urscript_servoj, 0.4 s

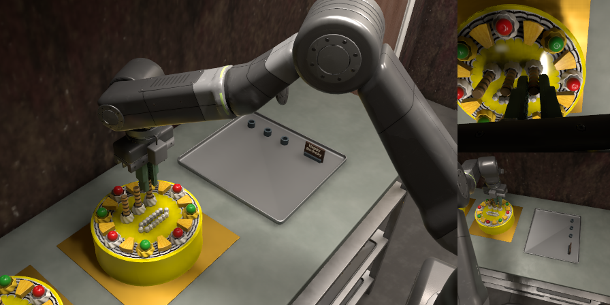R joints -13 53 58 0 69 21, 693 81 137, 0 0 -100, -14 -99 0, 12. Torso joints 438. Base. Camera 206 617 813, 38 -67 -64, -85 -52 3
servoj([-0.2291, 0.9270, 1.0061, 0.0008, 1.2070, 0.3739])
rq_move(228)
set_torso([0.438])
set_base([0.000, 0.000, 0.0000])

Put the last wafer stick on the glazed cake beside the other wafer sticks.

servoj([-0.2287, 0.9288, 1.0086, 0.0005, 1.2036, 0.3737])
rq_move(214)
